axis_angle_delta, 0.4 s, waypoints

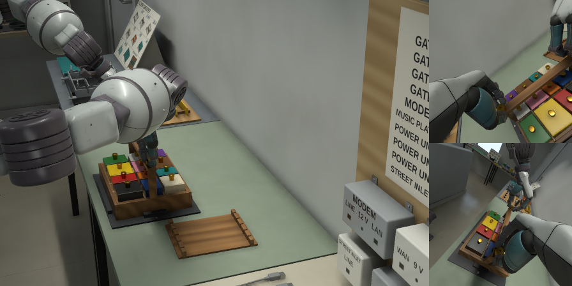R 675 -136 1022, -1 -2 -100, 3 100 -2, 16, tips 21 39 152, 34 75 154, 8 76 154. L 674 126 1021, -1 2 -100, -99 12 1, 16, tips 22 -40 153, 34 -76 154, 9 -77 154. Base. Camera 363 -1605 1708, 29 87 -40, 95 -32 -2

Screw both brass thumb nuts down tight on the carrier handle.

right position: -0.1 0.0 0.1; rotation: 0.02 -0.02 -1.00 33.1; gripper: 0.1; thumb: 0.1 0.9 -0.2; index: -0.1 -0.5 -0.1; middle: 0.0 -0.3 -0.1
left position: 0.1 0.1 0.1; rotation: -0.03 0.00 -1.00 33.1; gripper: 0.1; thumb: 0.0 -1.0 -0.3; index: -0.1 0.3 -0.1; middle: 0.0 0.4 -0.2
base: 0.0 0.0 0.0
